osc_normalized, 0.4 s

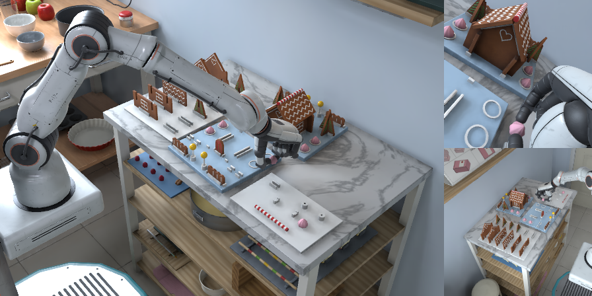R 618 -362 41, 4 -1 -100, 100 -4 4, 9, tips 24 44 155, 25 86 157, 9 63 92, -14 60 82, -31 59 75. Base. Camera -323 -1167 1031, 54 59 -61, 74 -67 1

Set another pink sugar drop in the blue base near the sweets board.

[0.160, 0.255, -0.063, 0.000, 0.000, 0.000, 1.00, 0.001, 0.006, 0.001, 0.000, 0.000, 0.000, 0.000, 0.000, 0.000, 0.000, 0.000, 0.000, 0.000, 0.000, 0.000, 0.000, 0.000, 0.000]
